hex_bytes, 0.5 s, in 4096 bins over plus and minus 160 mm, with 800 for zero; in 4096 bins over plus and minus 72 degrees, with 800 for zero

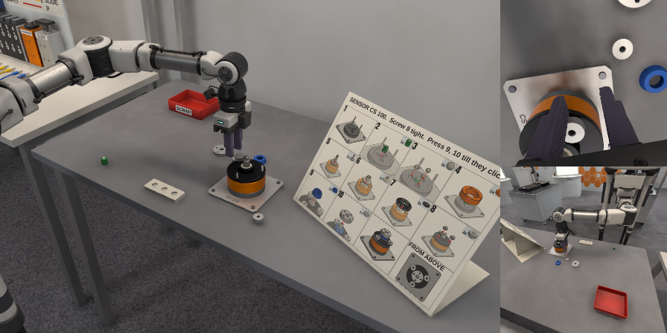R -42 607 970, 1 100 0, 49 -1 87, 32. Base. Camera 693, 0 57 82, 100 0 0

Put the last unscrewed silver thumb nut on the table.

69F75C8097FF8069C8B55800800800
